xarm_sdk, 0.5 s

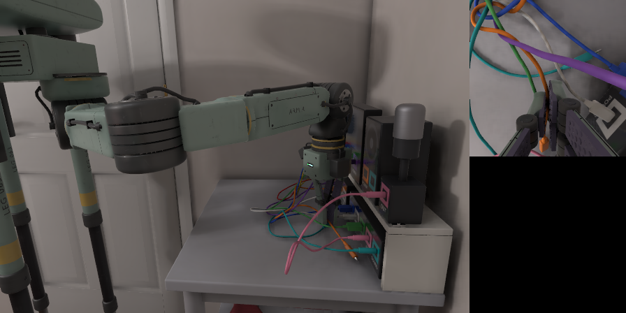R 762 -9 52, 0 0 -100, 86 52 0, 2. Base. Camera 659 -620 350, -14 96 -26, 99 13 -4
arm.set_servo_cartesian([762.3, -9.0, 52.4, 179.9, 0.1, 121.2])
arm.set_gripper_position(15)
base.move(0.0, 0.0, 0.0)

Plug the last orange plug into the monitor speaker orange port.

arm.set_servo_cartesian([730.6, -9.1, 65.1, 179.8, 3.0, 118.5])
arm.set_gripper_position(0)
